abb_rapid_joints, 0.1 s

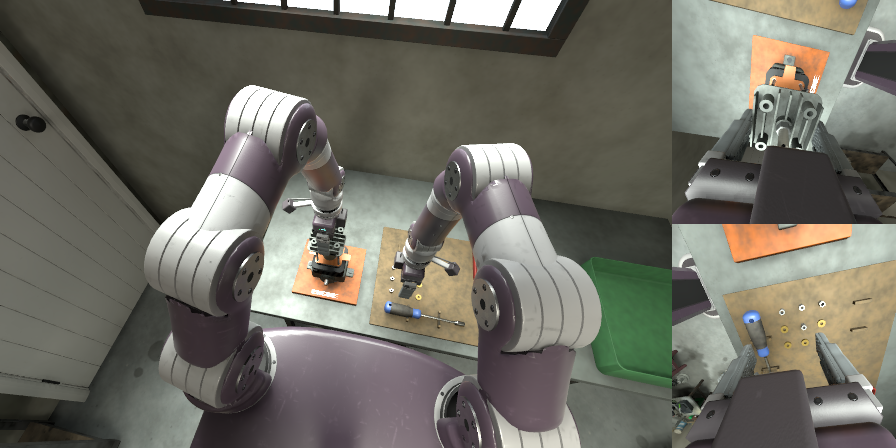R joints -15 42 33 98 2 8 -77, 389 -102 922, 0 1 -100, 100 1 0, 84. L joints -11 26 35 95 -1 25 -78, 422 123 1016, -1 1 -100, -100 -1 1, 80. Torso joints 858. Base. Camera 12 13 1721, 54 11 -84, 21 -98 0
T_ROB_R: MoveAbsJ [-14.8,41.7,32.6,97.8,2.0,7.9,-77.4], vmax, fine, tool0;
T_ROB_R: g_MoveTo 83.9;
T_ROB_L: MoveAbsJ [-10.5,25.8,34.5,95.3,-1.2,24.8,-77.9], vmax, fine, tool0;
T_ROB_L: g_MoveTo 80.1;
Set_torso [857.9];
Set_base [0.0,0.0,0.0];

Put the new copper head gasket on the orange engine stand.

T_ROB_R: MoveAbsJ [-12.5,47.0,34.1,94.7,-1.0,4.0,-76.8], vmax, fine, tool0;
T_ROB_L: MoveAbsJ [-11.0,27.4,35.2,94.5,-0.2,23.2,-78.3], vmax, fine, tool0;
T_ROB_L: g_MoveTo 70.1;
Set_base [0.0,-0.1,0.0];
